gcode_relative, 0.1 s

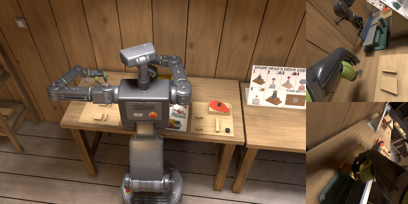R 501 -2 138, 0 5 -100, 8 -100 -5, 25, tips 7 27 124, 26 67 125, 5 67 126, -10 43 56, -22 42 51. L 402 352 168, 13 -23 -97, -48 84 -26, 24, tips 15 -27 124, 21 -66 126, 5 -66 125, -13 -67 121, -27 -68 110. Base. Camera -1079 -141 1501, 69 6 -72, 5 -100 -3

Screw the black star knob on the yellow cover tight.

T1 G91 G1 X0.0 Y0.0 Z0.0 A0.0 B0.0 C0.0 S37.6
T1 M100 (thumb) 2.1 -5.8 0.1
T1 M100 (index) 0.5 5.6 0.0
T1 M100 (middle) -0.1 5.3 0.4
T1 M100 (ring) 0.1 -1.2 2.1
T1 M100 (little) -0.4 -1.0 1.1
T2 G91 G1 X0.2 Y0.4 Z-0.2 A0.0 B0.0 C0.0 S24.3
